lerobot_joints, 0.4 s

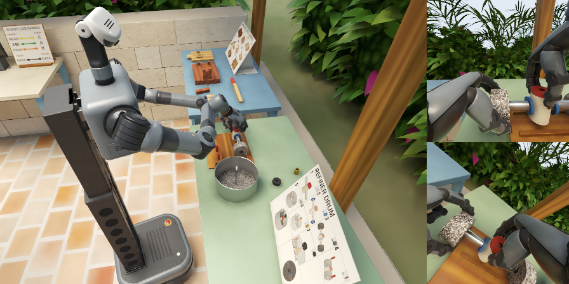R joints 54 6 -69 65 16 -80 90, 620 86 91, -2 0 -100, 96 -29 -2, 35, tips 17 20 124, 26 71 125, 6 72 124, -14 43 56. L joints 14 39 -30 86 78 -14 4, 644 179 67, 27 -66 -70, -94 -2 -34, 72, tips 16 -1 124, 27 -87 125, 6 -92 125, -14 -43 56. Torso joints 793. Base. Camera 84 -892 1011, 28 68 -67, 92 -39 -2
{"right_j1.pos": 53.8, "right_j2.pos": 5.5, "right_j3.pos": -68.7, "right_j4.pos": 65.4, "right_j5.pos": 15.6, "right_j6.pos": -79.6, "right_j7.pos": 89.7, "right_grip.pos": 36, "right_thumb_x.pos": 16.8, "right_thumb_y.pos": 20.4, "right_thumb_z.pos": 123.6, "right_index_x.pos": 25.8, "right_index_y.pos": 71.4, "right_index_z.pos": 124.7, "right_middle_x.pos": 5.6, "right_middle_y.pos": 72.2, "right_middle_z.pos": 124.4, "right_ring_x.pos": -13.6, "right_ring_y.pos": 43.1, "right_ring_z.pos": 56.2, "left_j1.pos": 14.4, "left_j2.pos": 38.9, "left_j3.pos": -29.8, "left_j4.pos": 85.9, "left_j5.pos": 77.6, "left_j6.pos": -14.5, "left_j7.pos": 3.7, "left_grip.pos": 75, "left_thumb_x.pos": 16.4, "left_thumb_y.pos": -1.3, "left_thumb_z.pos": 123.9, "left_index_x.pos": 27.3, "left_index_y.pos": -87.5, "left_index_z.pos": 124.8, "left_middle_x.pos": 5.6, "left_middle_y.pos": -92.4, "left_middle_z.pos": 124.7, "left_ring_x.pos": -13.6, "left_ring_y.pos": -43.0, "left_ring_z.pos": 56.0, "t1.pos": 793.0, "forward.pos": 0.0, "left.pos": 0.0, "turn_left.pos": 0.0}

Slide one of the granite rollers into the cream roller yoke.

{"right_j1.pos": 53.7, "right_j2.pos": 5.8, "right_j3.pos": -68.6, "right_j4.pos": 66.0, "right_j5.pos": 15.5, "right_j6.pos": -80.0, "right_j7.pos": 89.7, "right_grip.pos": 21, "right_thumb_x.pos": 20.5, "right_thumb_y.pos": 52.3, "right_thumb_z.pos": 113.6, "right_index_x.pos": 24.8, "right_index_y.pos": 54.6, "right_index_z.pos": 119.7, "right_middle_x.pos": 5.6, "right_middle_y.pos": 56.6, "right_middle_z.pos": 118.4, "right_ring_x.pos": -13.4, "right_ring_y.pos": 43.2, "right_ring_z.pos": 56.3, "left_j1.pos": 11.4, "left_j2.pos": 33.7, "left_j3.pos": -28.1, "left_j4.pos": 88.6, "left_j5.pos": 62.9, "left_j6.pos": -15.8, "left_j7.pos": 12.8, "left_grip.pos": 60, "left_thumb_x.pos": 20.4, "left_thumb_y.pos": -37.5, "left_thumb_z.pos": 120.8, "left_index_x.pos": 26.4, "left_index_y.pos": -69.5, "left_index_z.pos": 123.7, "left_middle_x.pos": 5.6, "left_middle_y.pos": -76.7, "left_middle_z.pos": 123.4, "left_ring_x.pos": -13.4, "left_ring_y.pos": -42.6, "left_ring_z.pos": 56.4, "t1.pos": 793.3, "forward.pos": 0.0, "left.pos": 0.0, "turn_left.pos": 0.0}
